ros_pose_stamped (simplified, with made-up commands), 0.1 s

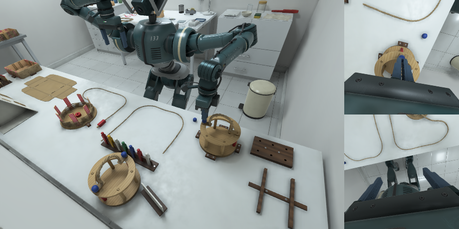R 281 -66 1105, 0 0 -100, 0 -100 0, 110. L 409 461 915, 1 0 -100, -100 1 -1, 4. Base. Camera 893 604 1407, -61 -38 -69, -47 88 -7
right_pose: {position: {x: 0.2808, y: -0.0658, z: 1.1050}, orientation: {x: -1.000, y: 0.001, z: 0.000, w: 0.001}}
right_gripper: {position: 0.1100}
left_pose: {position: {x: 0.4088, y: 0.4613, z: 0.9148}, orientation: {x: -0.705, y: 0.709, z: -0.004, w: 0.000}}
left_gripper: {position: 0.0042}
base: {forward: 0.0000, left: 0.0000, turn_left: 0.000}

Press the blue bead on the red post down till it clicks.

left_pose: {position: {x: 0.4088, y: 0.4613, z: 0.9142}, orientation: {x: -0.705, y: 0.709, z: -0.003, w: 0.000}}
left_gripper: {position: 0.0005}
base: {forward: 0.0001, left: 0.0000, turn_left: 0.000}
